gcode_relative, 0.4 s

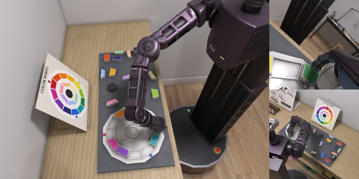R 417 75 38, 0 0 -100, -94 33 1, 27, tips 12 19 104, 20 59 105, 5 59 105, -8 35 47, -18 35 42. Base. Camera 661 407 893, -23 -54 -81, -91 41 -2

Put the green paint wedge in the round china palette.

G91 G1 X0.0 Y0.2 Z-3.2 A0.0 B0.0 C0.0 S11.9
